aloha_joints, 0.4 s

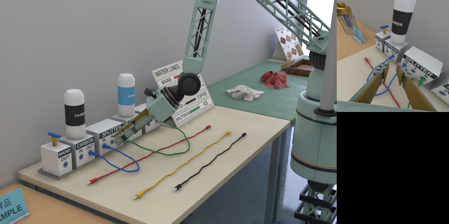R joints -54 49 120 21 -40 -6, 621 683 112, 62 46 -64, 61 -80 1, 29. Torso joints 165. Camera -370 1886 748, 51 -80 -32, -84 -55 2
[-0.944, 0.859, 2.096, 0.368, -0.696, -0.106, 0.17, 0.165]

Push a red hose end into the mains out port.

[-0.879, 0.874, 2.026, -0.117, -0.630, 0.044, 0.17, 0.165]
